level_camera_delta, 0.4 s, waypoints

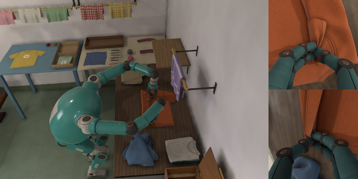R 36 1362 1118, -43 90 -3, 90 43 5, 0, tips 0 -7 146, 12 4 147, -12 5 146. L 89 1356 1421, -10 99 -1, -87 -8 49, 0, tips 0 10 145, 12 -2 146, -12 -2 145. Base. Camera 2170, -3 67 74, 100 5 0

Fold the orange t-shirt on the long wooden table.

R505499500500500500547t500471499i500529500m500528500 L504499497500500500550t500525501i500465501m500470502 B500500500
